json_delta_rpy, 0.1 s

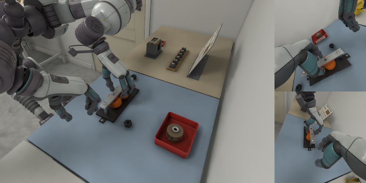R 700 -205 991, 1 1 -100, 50 87 1, 44, tips 22 26 154, 34 90 155, 9 90 155. L 703 -1 924, 1 0 -100, -100 1 -1, 42, tips 21 -28 153, 34 -90 154, 9 -90 154. Base. Camera 1019 -399 1373, -36 65 -67, 87 49 0

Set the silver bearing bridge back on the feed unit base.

{"right": {"position": {"x": 3.6, "y": 2.8, "z": -1.1}}, "left": {"grip": 0.33, "middle": {"middle_x": 0.0, "middle_y": 1.9, "middle_z": 0.1}}}
